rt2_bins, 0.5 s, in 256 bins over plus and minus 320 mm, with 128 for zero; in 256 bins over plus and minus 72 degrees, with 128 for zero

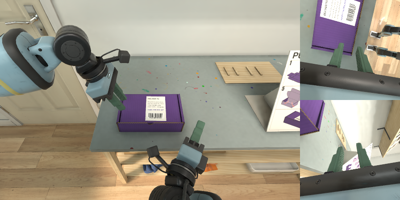R 397 -141 140, 87 -49 -2, 2 -1 100, 30. L 482 91 162, -1 -37 -93, -100 0 1, 30. Base. Head 0 50. Camera 183 0 525, 64 0 -76, 0 -100 0

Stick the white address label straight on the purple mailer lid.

1 128 128 128 128 128 128 185 128 128 128 128 128 128 186 128 128 128 128 128
